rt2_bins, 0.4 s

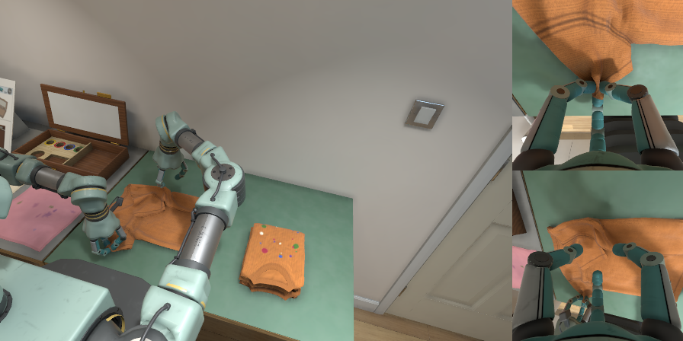R 613 62 133, 14 23 -96, -47 -84 -27, 51, tips 0 -33 147, 29 17 147, -29 16 147. L 367 137 23, 0 0 -100, 50 -87 0, 4, tips 0 10 144, 8 -5 143, -9 -5 144. Base. Camera -70 -363 819, 76 13 -63, 25 -96 10

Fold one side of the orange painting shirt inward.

0 125 115 135 120 133 128 164 128 128 128 128 128 128 128 128 128 128 128 128 128 128 128 255 128 128 128 128 128 128 128 128 128 128 128 128
